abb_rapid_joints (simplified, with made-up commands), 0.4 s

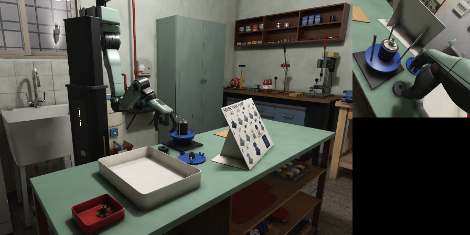R joints 112 13 109 19 -89 -26, -41 -522 124, 0 0 -100, 17 -99 0, 69, tips 20 12 149, 31 100 150, 8 100 150, -13 48 79. Torso joints 682. Base. Camera -1015 -1227 457, 82 53 -22, 55 -84 0
MoveAbsJ [111.8,12.5,109.1,18.5,-89.1,-26.3], v10, fine, tool0;
g_MoveTo 68.9;
Set_thumb [19.7,12.2,148.8];
Set_index [30.9,100.1,149.9];
Set_middle [8.3,100.1,150.0];
Set_ring [-13.3,48.4,79.5];
Set_torso [681.8];
Set_base [0.0,0.0,0.0];

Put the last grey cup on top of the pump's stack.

MoveAbsJ [113.1,10.3,105.0,19.2,-83.2,-29.5], v150, fine, tool0;
g_MoveTo 68.7;
Set_thumb [19.8,12.2,148.8];
Set_index [30.9,99.9,149.9];
Set_middle [8.2,99.5,150.0];
Set_ring [-13.3,48.7,78.9];
